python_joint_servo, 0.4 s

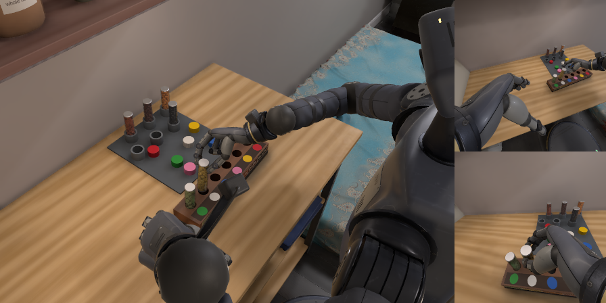R joints 44 41 -61 126 22 -63 106, 505 -27 150, 16 69 -70, 97 -23 0, 23, tips 15 28 124, 24 66 125, 6 66 125, -10 43 57, -22 41 52. L joints 2 73 44 132 110 -92 50, 334 285 363, -12 -50 -86, -99 10 8, 96, tips 15 12 123, 21 -106 124, 4 -106 125, -13 -107 122, -28 -104 102. Torso joints 690. Base. Camera 144 569 907, 32 -63 -71, -87 -50 5
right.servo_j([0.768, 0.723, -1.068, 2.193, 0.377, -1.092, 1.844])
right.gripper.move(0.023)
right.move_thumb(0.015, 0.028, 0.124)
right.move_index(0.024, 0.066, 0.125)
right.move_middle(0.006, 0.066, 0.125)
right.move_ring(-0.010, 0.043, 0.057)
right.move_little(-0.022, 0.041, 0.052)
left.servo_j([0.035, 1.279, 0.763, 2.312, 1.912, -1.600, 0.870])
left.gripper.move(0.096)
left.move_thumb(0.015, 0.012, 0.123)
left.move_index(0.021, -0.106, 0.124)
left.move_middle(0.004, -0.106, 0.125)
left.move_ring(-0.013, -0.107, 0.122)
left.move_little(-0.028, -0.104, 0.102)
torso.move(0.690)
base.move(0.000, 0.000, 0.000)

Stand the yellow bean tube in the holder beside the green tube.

right.servo_j([0.764, 0.720, -1.077, 2.168, 0.391, -1.088, 1.829])
right.gripper.move(0.008)
right.move_thumb(0.016, 0.034, 0.123)
right.move_index(0.024, 0.063, 0.124)
right.move_middle(0.006, 0.063, 0.124)
right.move_ring(-0.010, 0.042, 0.057)
right.move_little(-0.021, 0.041, 0.052)
